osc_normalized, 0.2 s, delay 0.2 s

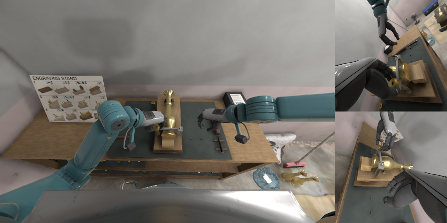R 365 -173 202, 0 0 -100, 65 76 1, 16, tips 16 31 124, 24 62 125, 7 62 125. L 361 49 210, 17 0 -98, -50 86 -9, 26, tips 15 -26 124, 24 -66 125, 6 -67 125. Base. Head 0 52. Camera 111 0 644, 61 0 -79, 0 -100 0

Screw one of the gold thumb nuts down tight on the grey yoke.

[0.000, 0.000, 0.000, 0.000, 0.000, 0.000, 0.66, 0.000, 0.000, 0.000, 0.000, 0.000, 0.000, 0.000, 0.000, 0.000, -0.001, 0.002, -0.007, 0.109, -0.002, -0.635, 0.84, -0.005, -0.014, -0.007, 0.000, 0.000, 0.000, 0.000, 0.010, -0.006, 0.000, 0.000, 0.000, 0.000, 0.000]
